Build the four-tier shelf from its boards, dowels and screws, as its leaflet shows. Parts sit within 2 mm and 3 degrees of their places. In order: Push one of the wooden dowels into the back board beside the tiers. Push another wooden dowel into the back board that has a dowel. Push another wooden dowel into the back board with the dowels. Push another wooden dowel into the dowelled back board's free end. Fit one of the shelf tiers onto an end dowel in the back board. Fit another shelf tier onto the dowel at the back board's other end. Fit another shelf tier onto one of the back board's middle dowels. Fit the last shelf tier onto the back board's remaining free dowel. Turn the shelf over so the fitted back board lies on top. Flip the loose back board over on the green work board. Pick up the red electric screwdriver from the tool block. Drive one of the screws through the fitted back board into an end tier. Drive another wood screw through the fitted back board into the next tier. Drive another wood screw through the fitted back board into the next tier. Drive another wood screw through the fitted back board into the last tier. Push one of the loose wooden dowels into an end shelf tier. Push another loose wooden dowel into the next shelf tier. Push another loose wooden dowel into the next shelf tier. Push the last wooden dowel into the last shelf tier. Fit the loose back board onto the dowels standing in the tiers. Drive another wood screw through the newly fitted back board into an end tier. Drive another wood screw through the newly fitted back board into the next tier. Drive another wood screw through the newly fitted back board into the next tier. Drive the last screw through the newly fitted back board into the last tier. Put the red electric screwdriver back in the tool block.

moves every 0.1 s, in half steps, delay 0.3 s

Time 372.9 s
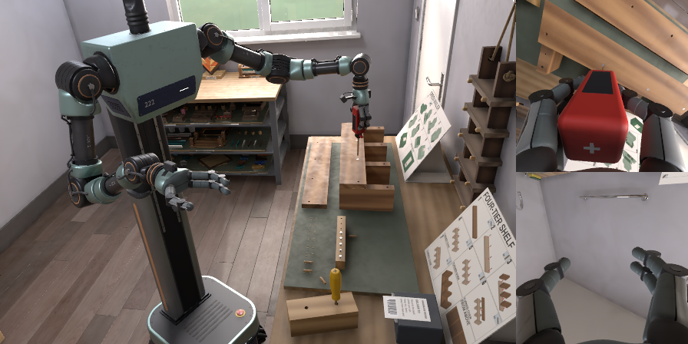C531 R461622428577499436564511576084t500446646i512547647m488547647e355657504 L584675615499600497476503597035t500524644i512472646m488472646e508620640

Rt500501500i500499500m500499500 L497498500
R496500499t500506500i500491499m500491499
Rt500501500i500499500m500499500 L494496500
Rt500505500
R496500499
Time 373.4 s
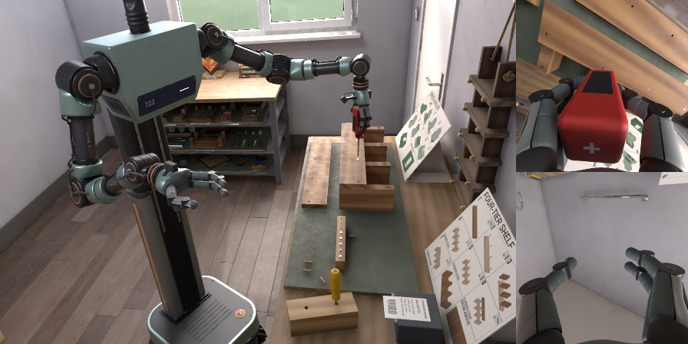C531 R461622428577499436564511576068t500454646i512540647m488540647e356657504 L584676615499600497476503597035t500524644i512472646m488472646e508620640

Ri500501500
Rt500501500 B501500502
B502502509
B504504518
B506506528
B509508538
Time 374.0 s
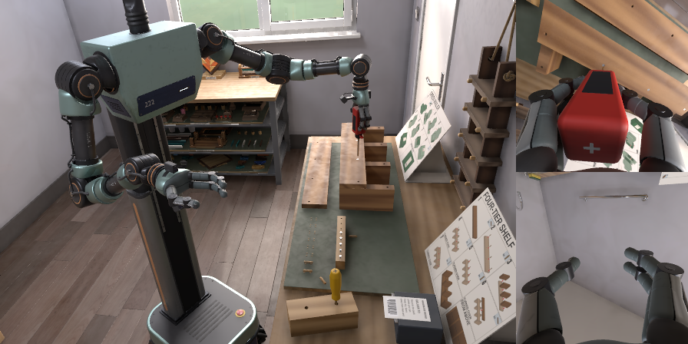C531 R462622428577499436563511577064t500459646i512540647m488540647e357657503 L584676616499600497475503597035t500524644i512472646m488472646e508620641

B511510548
B513512556
B514514562
B515516569
B516517576
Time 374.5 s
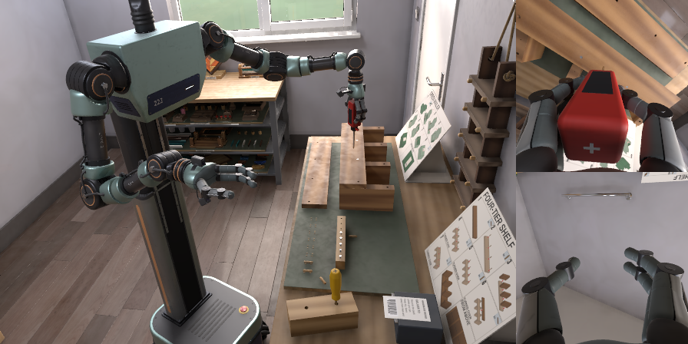C531 R486622438585499447553511584064t500459646i512540647m488540647e374657499 L583676640500600497463503593035t500524644i512472646m488472646e504620657

B517517579
B518518584
B518519584
B518519586
B518519585
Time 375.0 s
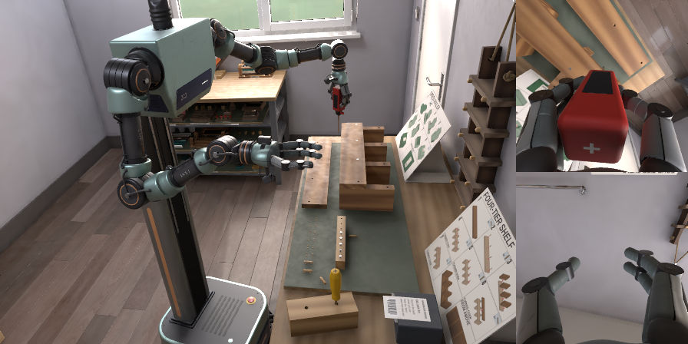C531 R530622468596499470530511595064t500459646i512540647m488540647e407657498 L571676689501600497440503580035t500524644i512472646m488472646e489620685

B518518582
B518518581
B517517576
B515516572
B514514566
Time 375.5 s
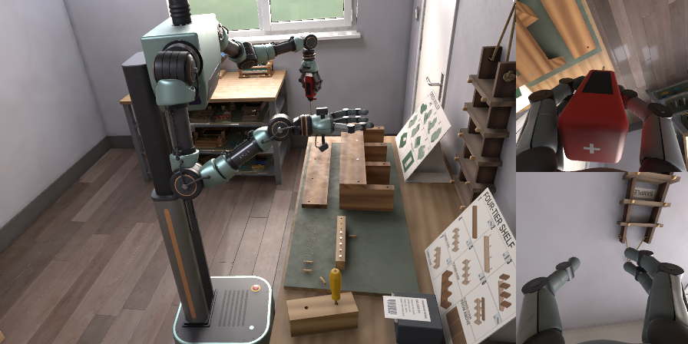C531 R569622516600499500500511599064t500459646i512540647m488540647e442657508 L542676739501600497419503558035t500524644i512472646m488472646e465620711

B512512558
B512511551
B510509542
B507507532
B505505524
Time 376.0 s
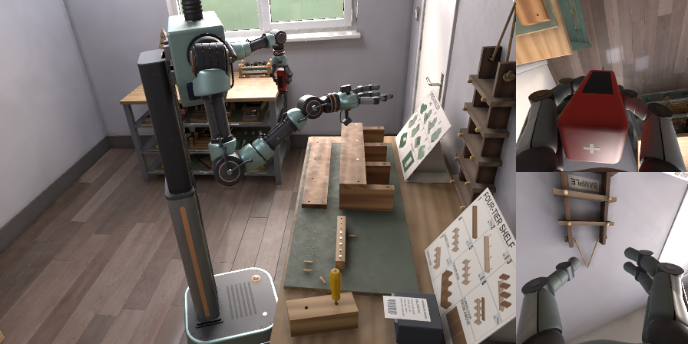C531 R589622561597499524476511596064t500459646i512540647m488540647e466657521 L509676771502600498407503537035t500524644i512472646m488472646e442620724

B503503513
hold
hold
hold
hold
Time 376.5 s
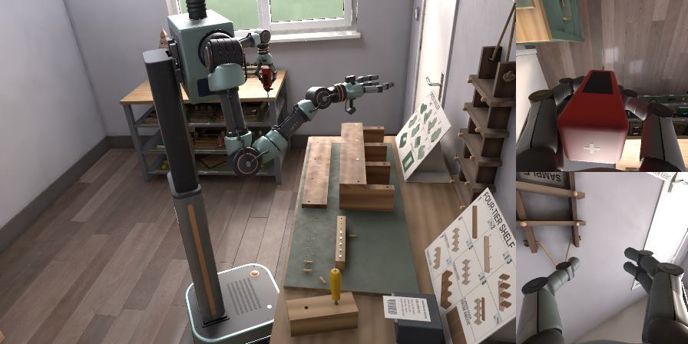C531 R593622579594499533467511594064t500459646i512540647m488540647e474657527 L495676781502600498404503529035t500524644i512472646m488472646e434620728

hold
hold
R501508493512506505500
R503518487524512512500
R504530483537518519500
